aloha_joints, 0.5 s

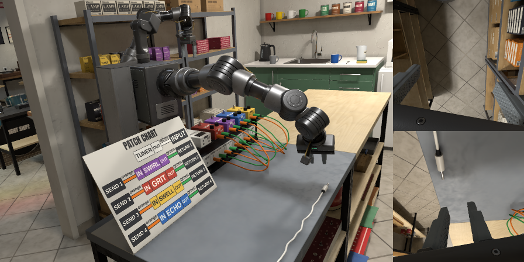R joints 40 109 -89 57 -15 64 54, 218 -843 112, 54 22 -81, -46 89 -6, 28. L joints 148 18 -137 79 -84 56 130, 528 285 404, 0 0 -100, 0 100 0, 110. Torso joints 711. Base. Camera -679 -1401 576, 55 77 -31, 79 -60 -9
[2.577, 0.310, -2.398, 1.373, -1.466, 0.982, 2.268, 1.00, 0.692, 1.898, -1.553, 0.990, -0.258, 1.121, 0.941, 0.25, 0.711, 0.000, 0.000, 0.000]

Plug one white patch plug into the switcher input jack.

[2.577, 0.311, -2.398, 1.374, -1.467, 0.982, 2.268, 1.00, 0.868, 1.734, -1.796, 0.732, -0.298, 1.153, 0.990, 0.25, 0.711, 0.000, 0.000, 0.000]
